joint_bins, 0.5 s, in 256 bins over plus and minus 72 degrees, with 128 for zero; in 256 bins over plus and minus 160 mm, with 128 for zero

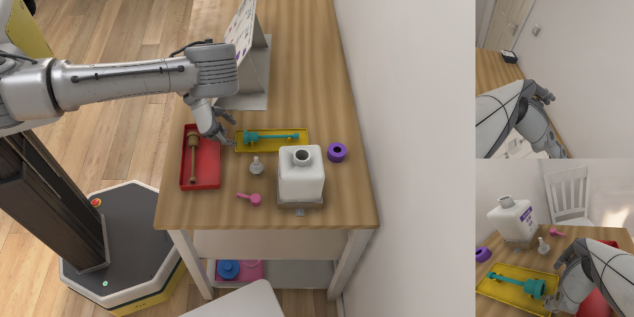R joints 83 25 -107 98 -117 94 46, 533 -123 71, 64 -4 -76, -34 -91 -24, 36, tips 13 15 134, 16 87 136, 6 47 81, -11 43 71. L joints 39 60 -10 128 -132 72 -56, 608 175 449, 51 -79 -34, -78 -59 19, 104, tips 9 10 133, 25 -112 135, 7 -113 135, -11 -113 131. Torso joints 763. Base. Camera 379 -828 927, 13 57 -81, 95 -32 -8

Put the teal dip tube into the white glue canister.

123 125 126 113 124 121 120 67 128 132 129 128 122 128 128 128 128 128 128 128 128 128 128 128 128 128 128 255 128 128 128 128 128 128 128 128 128 128 128 128 128 128 128 128
